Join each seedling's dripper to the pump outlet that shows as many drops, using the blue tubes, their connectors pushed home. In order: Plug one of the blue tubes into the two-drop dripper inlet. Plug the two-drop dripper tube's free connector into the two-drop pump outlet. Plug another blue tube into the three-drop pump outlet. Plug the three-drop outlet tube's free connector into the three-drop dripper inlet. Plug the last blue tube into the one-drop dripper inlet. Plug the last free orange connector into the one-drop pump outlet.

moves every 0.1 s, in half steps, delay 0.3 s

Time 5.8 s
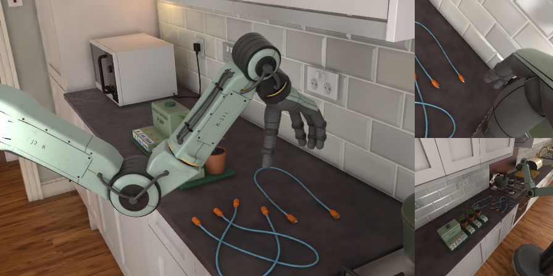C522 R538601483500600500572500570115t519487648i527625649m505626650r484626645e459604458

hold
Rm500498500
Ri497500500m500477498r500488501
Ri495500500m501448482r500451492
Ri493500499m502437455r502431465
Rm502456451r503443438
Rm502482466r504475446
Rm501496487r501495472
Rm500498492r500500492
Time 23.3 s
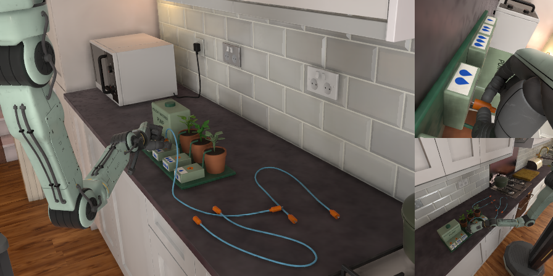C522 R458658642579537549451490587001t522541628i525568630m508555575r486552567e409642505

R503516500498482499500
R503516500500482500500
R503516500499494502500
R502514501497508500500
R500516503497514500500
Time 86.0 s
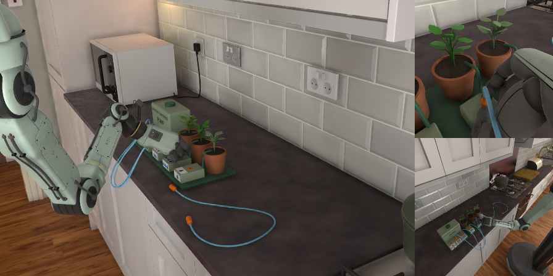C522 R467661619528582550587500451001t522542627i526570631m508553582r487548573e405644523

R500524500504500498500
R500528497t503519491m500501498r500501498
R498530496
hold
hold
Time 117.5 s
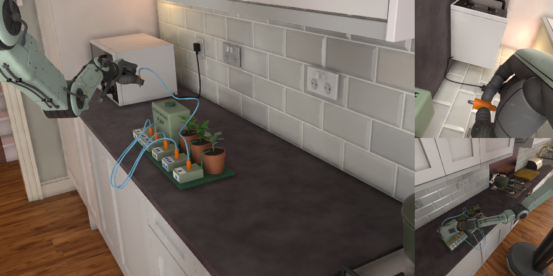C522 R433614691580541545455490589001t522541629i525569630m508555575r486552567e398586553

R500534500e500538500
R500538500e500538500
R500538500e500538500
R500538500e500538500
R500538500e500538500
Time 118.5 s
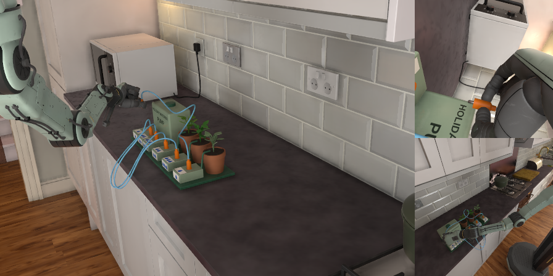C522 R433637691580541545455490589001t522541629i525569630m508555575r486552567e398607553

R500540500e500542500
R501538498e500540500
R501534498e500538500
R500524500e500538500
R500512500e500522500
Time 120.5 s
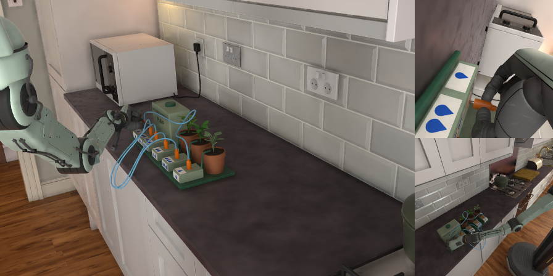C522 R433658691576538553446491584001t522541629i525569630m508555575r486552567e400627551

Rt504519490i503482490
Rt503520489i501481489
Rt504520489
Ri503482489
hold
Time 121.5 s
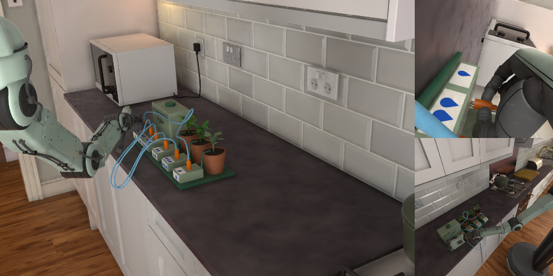C522 R433658691569538561438488578000t521542628i525569630m508555575r486552567e403629549

R504526498497512500500
R502526497497512500500
R502526497497516500500
R504522498498520499500
R502520497498520499500
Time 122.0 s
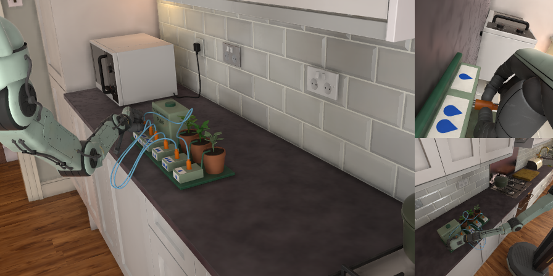C522 R433659691573539556445485582000t520543628i525569629m508555575r486552567e402629550

R502520497497524500500
R501520498497530500500
R501518498498524499500
hold
hold
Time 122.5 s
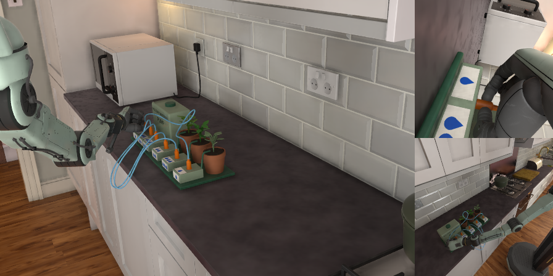C522 R434660691582540541462484591000t520542628i525569629m508555575r486552567e398623555

R501516496t507519489i503484491
R501510498t503509495i501492496
R500502500t500499500i501499500
R500502500i501500500
R500502500i500501500
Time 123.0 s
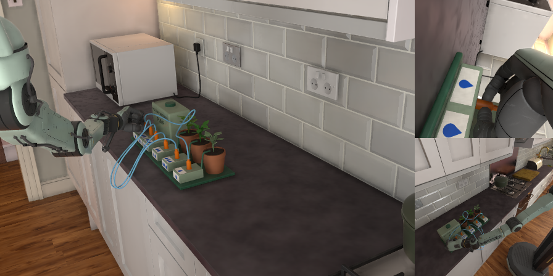C522 R434660691585539535468484594000t520542628i525569629m508555575r486552567e396617559

Rt501500500
Rt501499500i500501500
Rt501497500i500503500
hold
R494496495t500498499
R483492492500502500500t501500500m500499505r500498504
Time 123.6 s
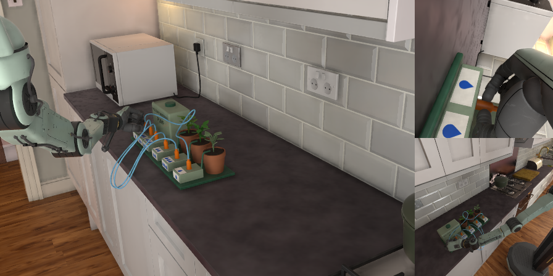C522 R434660691585539535469485594005t520539629i525571629m508555575r486552567e395617559

R465484486499508504500i499501501m500499507r500499506
R450472480496514509500m500500507r500499506
R440456479491516518500i499501501m500500507r500499507
R441444482489516527500m500499506r500499506
R444444490489510532500i500501500m500499505r500499505
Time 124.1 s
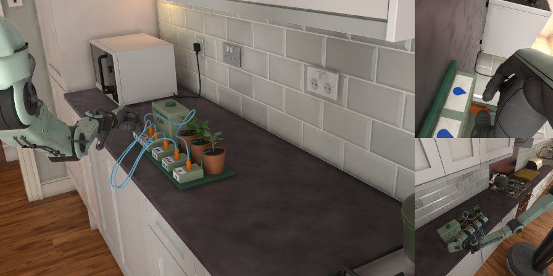C522 R428658688585542531473485595007t521537629i524574630m508554581r487550572e393620557

R450452497489500534500t501500500
R460458497490492536500m500500502
R469460491490488536500
R483456482490488533500
R492456474492488527500
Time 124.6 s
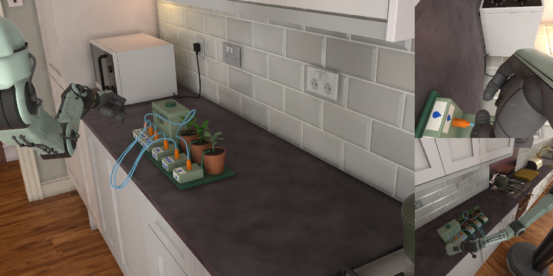C522 R412646685573565521482489598007t522537629i524575630m508553589r487549580e387618558

R500466477495492516500
R502480484497498508500
R503492492498500503500
R502498497
hold
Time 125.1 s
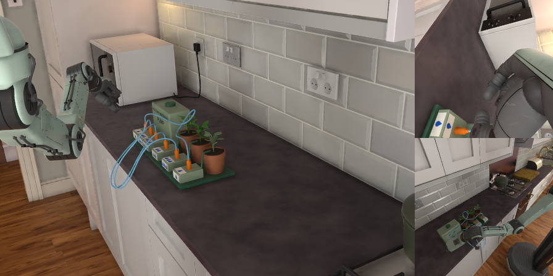C522 R408636680554581522475490596008t522537629i524575630m508553589r487549580e391619558

hold
hold
hold
hold
hold
hold
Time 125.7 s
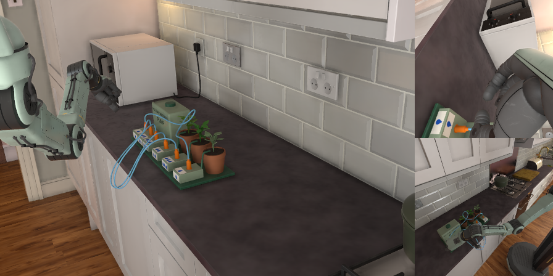C522 R408635679553582522475491596008t522537629i524575630m508553589r487549580e392619558

hold
hold
hold
hold
hold
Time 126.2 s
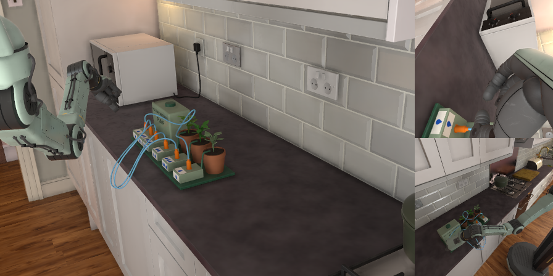C522 R408636679553582522475491596008t522537629i524575630m508553589r487549580e392619558

done
